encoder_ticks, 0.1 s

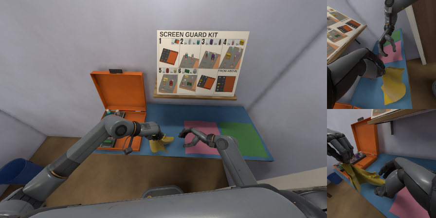R joints -30 22 -5 131 62 -57 6, 376 -142 130, -10 73 -68, 99 17 4, 40, tips 17 19 123, 26 75 125, 6 75 124, -15 75 121. L joints 9 43 -30 120 -114 59 150, 376 11 186, 2 -18 -98, -33 93 -18, 0, tips 18 -48 123, 25 -64 123, 6 -48 125, -13 -51 121. Torso joints 767. Base. Head -5 50. Camera 127 -7 718, 64 -6 -77, -9 -100 0
1711,2293,1986,3539,2756,1398,2115,40,17,19,123,26,75,125,6,75,124,-15,75,121,2150,2543,1705,3411,756,2715,3754,0,18,-48,123,25,-64,123,6,-48,125,-13,-51,121,767,0,0,2048,1992,2617

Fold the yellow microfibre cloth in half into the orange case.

1662,2252,1978,3538,2771,1446,2105,40,16,18,124,26,75,125,6,75,124,-15,75,121,2150,2543,1706,3412,755,2715,3755,0,19,-65,115,25,-58,122,6,-41,122,-13,-51,121,767,0,0,2048,1993,2617
